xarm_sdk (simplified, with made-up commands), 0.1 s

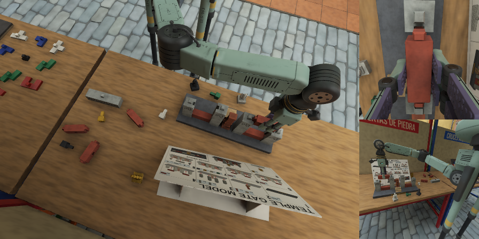R 562 510 164, 0 0 -100, 100 0 0, 28. Base. Camera 891 274 761, -36 -8 -93, -34 94 5
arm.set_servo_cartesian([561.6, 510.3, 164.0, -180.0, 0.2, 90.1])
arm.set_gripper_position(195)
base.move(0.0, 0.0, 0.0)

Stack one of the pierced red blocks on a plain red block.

arm.set_servo_cartesian([560.8, 509.8, 158.9, -180.0, 0.1, 90.1])
arm.set_gripper_position(138)
base.move(-0.2, 0.1, 0.0)
